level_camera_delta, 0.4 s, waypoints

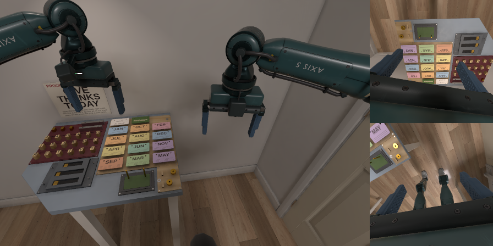R 113 299 340, 0 100 0, 100 0 -9, 110. L -230 258 385, 0 100 0, -100 0 9, 110. Base. Head 5 39. Camera 634, 0 63 78, 100 0 0

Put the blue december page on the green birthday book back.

R500500500500500500500 L500500500500500500500 B526564379
